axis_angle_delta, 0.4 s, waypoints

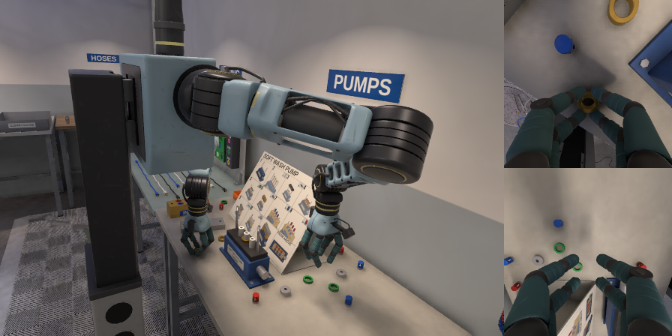R 372 -218 936, 0 0 -100, -100 0 0, 22, tips 19 -19 131, 19 19 131, -19 19 131, -19 -19 131. L 155 110 820, 0 0 -100, 64 -77 0, 6, tips 19 12 130, 19 -11 131, -19 -10 131, -19 10 131. Base. Camera -144 -723 1410, 48 82 -32, 87 -49 5

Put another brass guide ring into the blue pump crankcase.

right position: 0.0 0.0 0.0; gripper: 2.2; thumb: 0.0 0.0 0.0; index: 0.0 0.0 0.0; middle: 0.0 -0.1 0.0; ring: 0.0 0.0 0.0
left position: 5.1 -5.4 10.3; rotation: 0.00 0.00 -1.00 18.2; gripper: 0.4; thumb: 0.0 -0.1 0.0; index: 0.0 0.1 0.0; middle: 0.0 0.1 0.0; ring: 0.0 -0.1 -0.1
base: 0.0 0.0 0.0
